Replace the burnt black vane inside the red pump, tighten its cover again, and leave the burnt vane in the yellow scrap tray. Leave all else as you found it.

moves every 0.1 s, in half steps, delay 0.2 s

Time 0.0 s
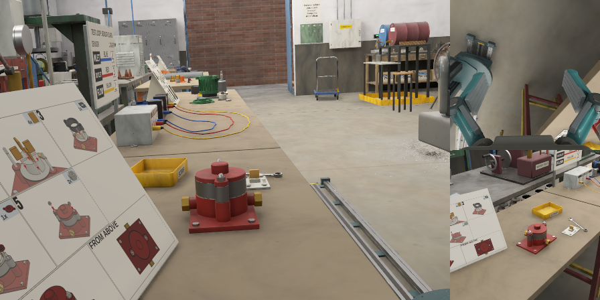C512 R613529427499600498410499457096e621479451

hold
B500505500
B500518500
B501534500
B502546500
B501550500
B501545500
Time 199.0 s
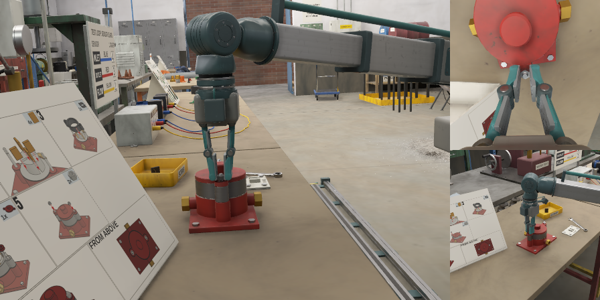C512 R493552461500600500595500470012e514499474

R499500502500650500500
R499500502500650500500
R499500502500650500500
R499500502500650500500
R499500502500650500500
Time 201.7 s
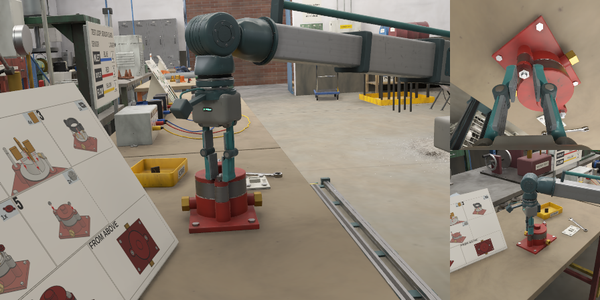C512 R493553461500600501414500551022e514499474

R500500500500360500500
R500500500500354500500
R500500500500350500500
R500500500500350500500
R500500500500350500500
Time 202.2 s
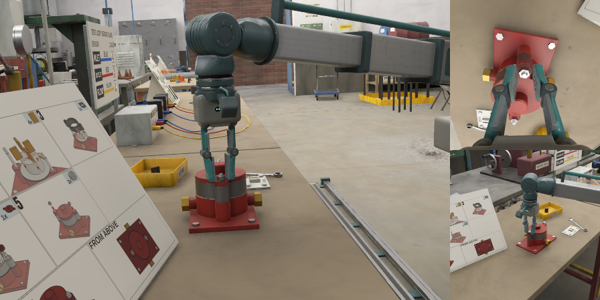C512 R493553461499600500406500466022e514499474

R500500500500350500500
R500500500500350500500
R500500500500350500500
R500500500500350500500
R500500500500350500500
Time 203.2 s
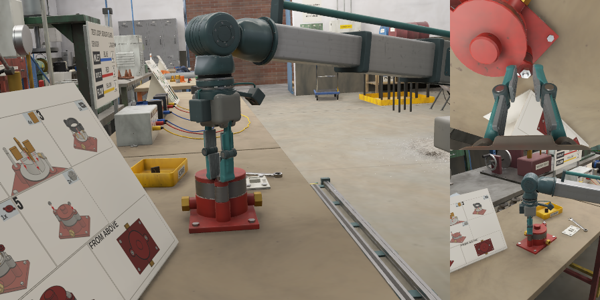C512 R493553461500600499581500441022e514499474

R500500500500350500500
R500500500500350500500
R500500500500350500500
R500500500500350500500
R500500500500354500500
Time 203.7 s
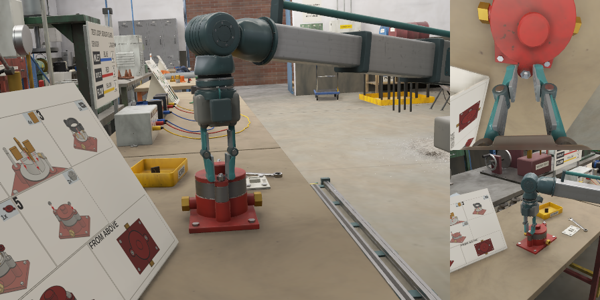C512 R493553461500600500592500539022e514499474

R500500500500364500500
R500500500500380500500
R500500500500408500500
R500500500500434500485
R500500500500460500500
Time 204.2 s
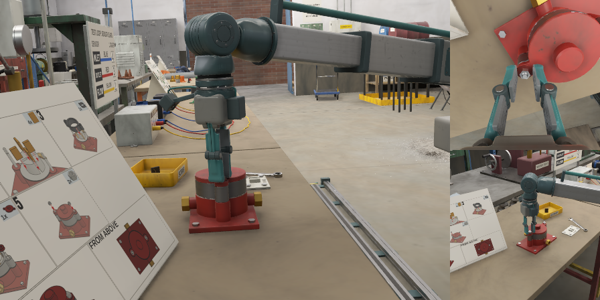C512 R493553461500600500533500594022e514499474

R500500500500478500500
hold
R502500501
hold
hold
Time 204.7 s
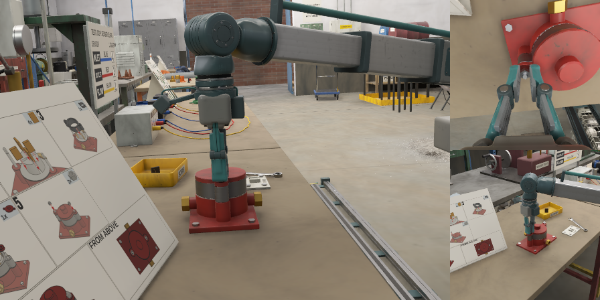C512 R493553461500600500509500600013e514499474

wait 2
R502500501500532500500
R502500501500566500500
R502500501500604500500
R502500501500628500500
R500500500500642500500
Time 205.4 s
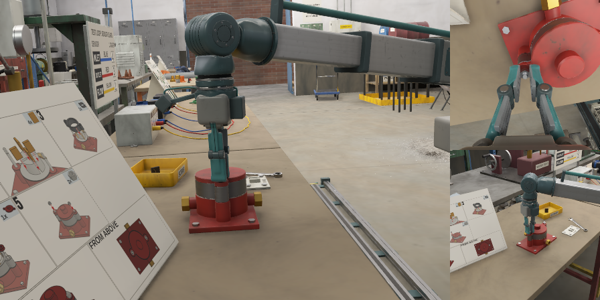C512 R493553461500600500536500593012e514499474

R500500500500648500500
R500500500500648500500
R500500500500650500500
R500500500500650500500
R500500500500650500500
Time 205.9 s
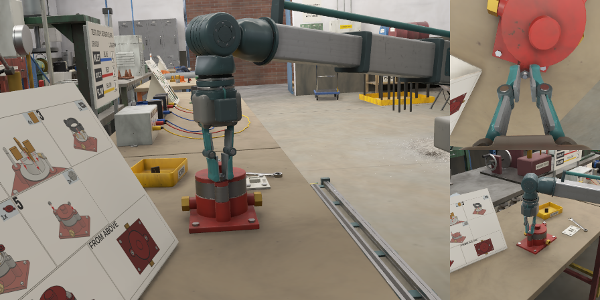C512 R493553461500600500598500521012e514499474

R498500499498650499500
R498500499498650499500
R498500499498650499500
R498500499500650500500
R497500500500650500500
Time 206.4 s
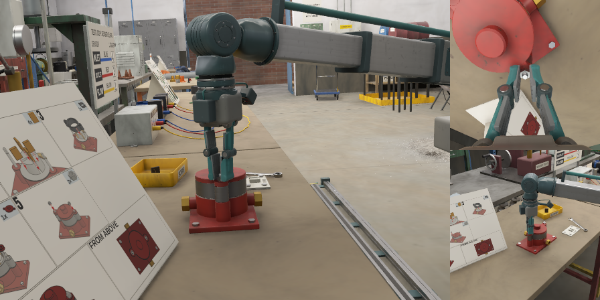C512 R493553461500600500568500427012e514499474

R497500500500650500500
R497500500500650500500
R497500500500650500500
R497500500500650500500
R499500502500650500500
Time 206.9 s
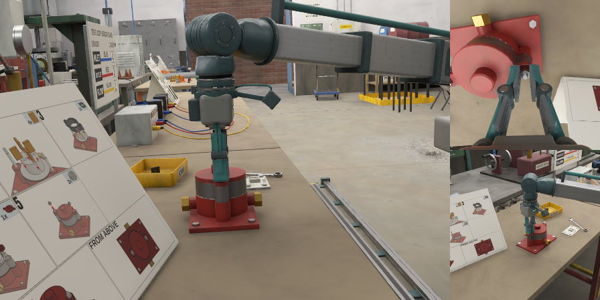C512 R493553461500600500472500404012e514499474

R499500502500650500500
R499500502500650500500
R499500502500650500500
R499500502500648500500
R499502502500636500500
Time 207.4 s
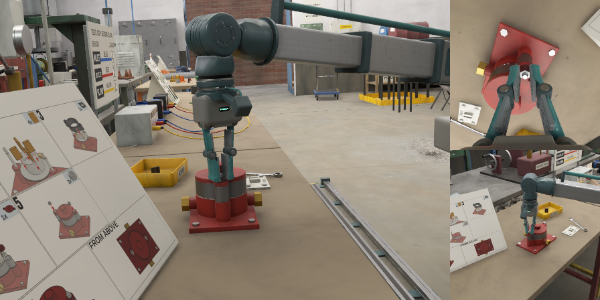C512 R493553461500600500403500474012e514499474

R500502503502620501500
R500500503502592501500
R500500503502568501510
R500500503500542500509
hold
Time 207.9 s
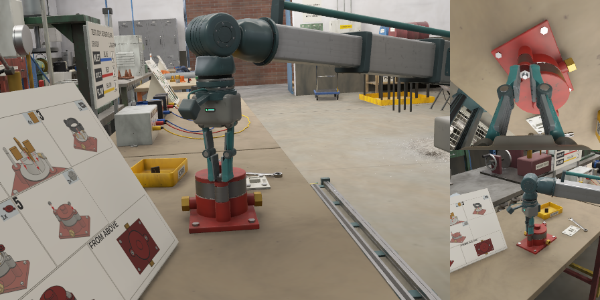C512 R493553461500600500411500546012e514499474

hold
hold
hold
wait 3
R500500500500468500500
R500500500500434500500
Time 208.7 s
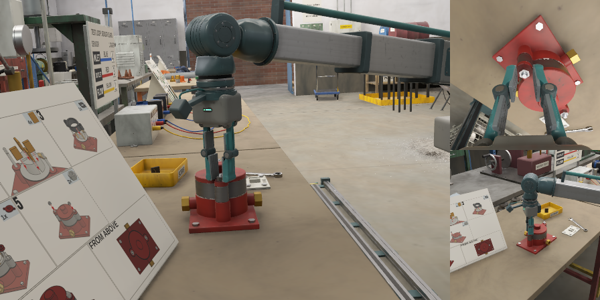C512 R493553461500600500418500558022e514499474

R500500500500396500500
R500500500500374500500
R500500500500360500500
R500500500500354500500
R500500500500350500500
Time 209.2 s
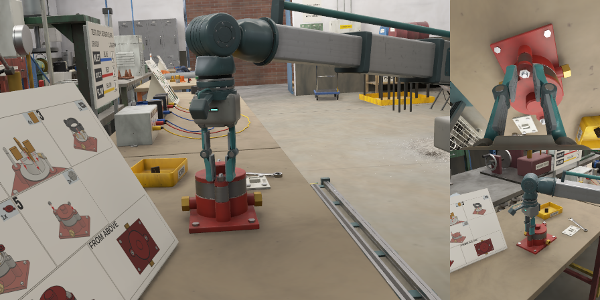C512 R493553461500600500400500506022e514499474

R500500500500350500500
R500500500500350500500
R500500500500350500500
R500500500500350500500
R500500500500350500500
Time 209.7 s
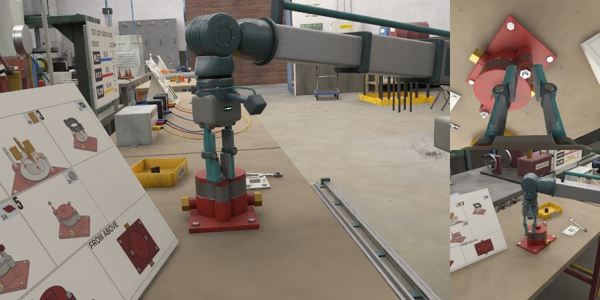C512 R493553461500600500443500418022e514499474

R500500500500350500500
R500500500500350500500
R500500500500350500500
R500500500500350500500
R500500500500350500500
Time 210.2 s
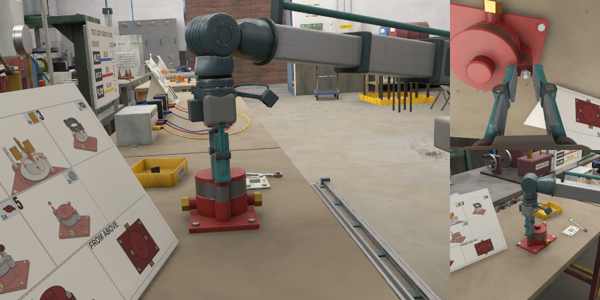C512 R493553461500600500541500409022e514499474

R500500500500350500500
R500500500500350500500
R500500500500350500500
R500500500500350500500
R500500500500350500500
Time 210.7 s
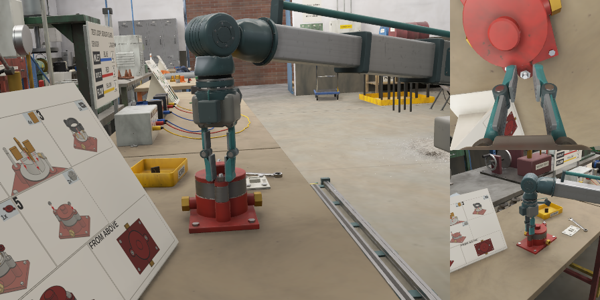C512 R493553461500600500599500489022e514499474

R500500500500350500500
R500500500500354500500
R500500500500364500500
R500500500500380500500
R500500500500408500500
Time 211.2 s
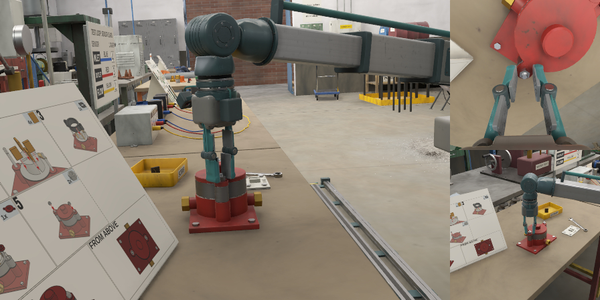C512 R493553461500600500562500579022e514499474

R500500500500434500485
R500500500500460500500
R500500500500478500500
hold
hold
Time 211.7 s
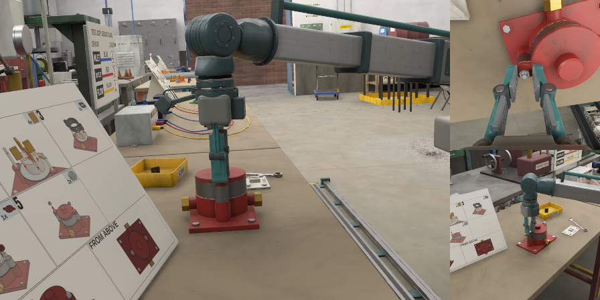C512 R493553461500600500512500599014e514499474

hold
hold
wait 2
R500500500500534500500
R500500500500572500500
R500500500500612500500
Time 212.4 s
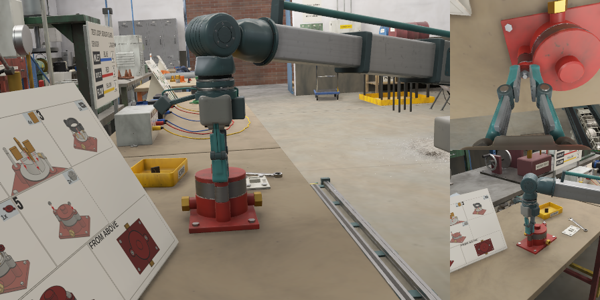C512 R493553461500600500510500600012e514499474

R500500500500638500500
R500502500500652500500
R500502500500658500500
R500502500500660500500
R500502500500662500500
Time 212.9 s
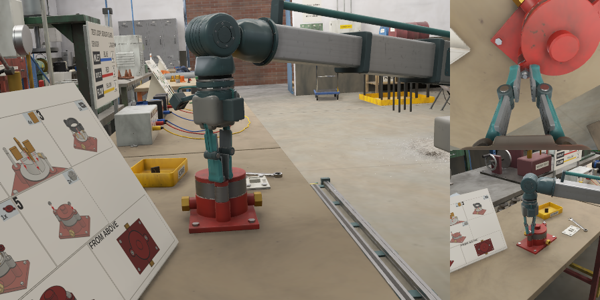C512 R493553461500600500579500561012e514499474

R500502500500662500500
R500502500500662500500
R500502500500662500500
R500502500500662500500
R499502502500662500500
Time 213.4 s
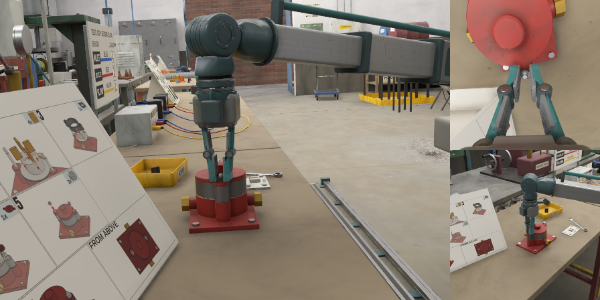C512 R493553461500600500590500457012e514499474

R499502502500662500500
R499502502500662500500
R499502502500660500500
R500502500500646500500
R499502502500628500500
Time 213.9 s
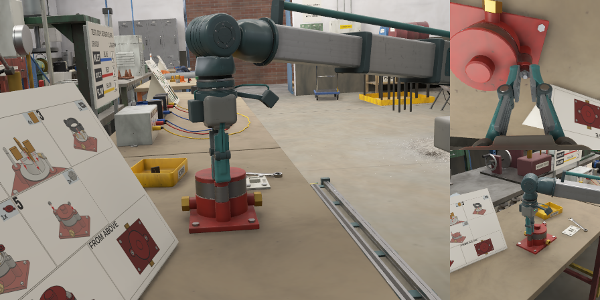C512 R493553461500600500501500400012e514499474

R499502502500602500500
R499500502500576500500
R499500502500554500500
R499500502500538500500
R499500502500530500500
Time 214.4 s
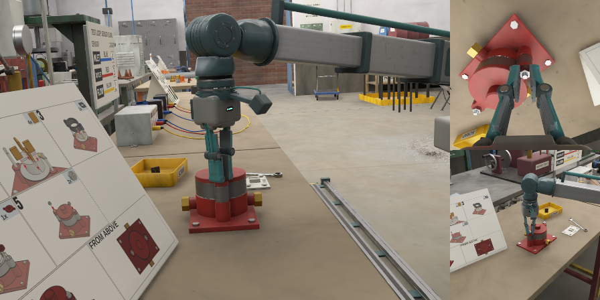C512 R493553461500600500431500428012e514499474

R499500502500526500500
R499500502500526500500
R500500500500500500500
hold
hold
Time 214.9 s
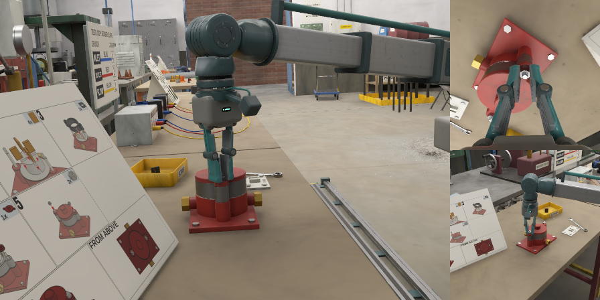C512 R493553461500600499418500443013e514499474

hold
hold
R500500500500498500510
hold
hold
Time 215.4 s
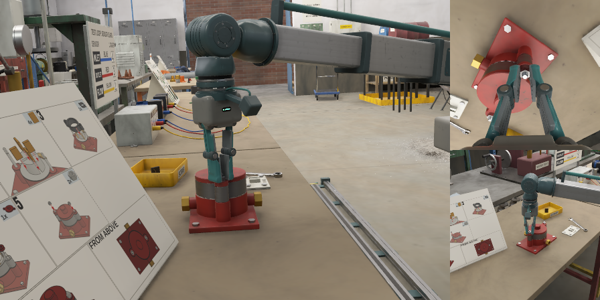C512 R493553461500600499420500440013e514499474

hold
hold
R500488500
R500468500500500500497
R500444506
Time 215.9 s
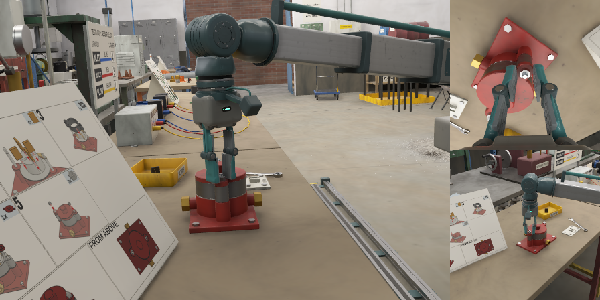C512 R493553461500600499421500439023e514499474

R504428514
R510440543498494506500
R518468582494486516500
R526498619490480526500
R530516638489474533500
